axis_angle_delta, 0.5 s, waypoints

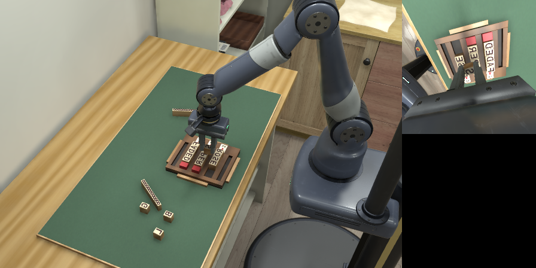R 438 109 93, 1 -1 -100, 100 0 1, 23. Base. Camera 151 1019 1079, 23 -68 -70, -94 -33 1

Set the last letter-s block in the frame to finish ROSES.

position: -2.2 4.1 -2.1; rotation: 0.13 0.06 -0.99 3.5; gripper: 1.0
base: 0.0 0.0 0.0
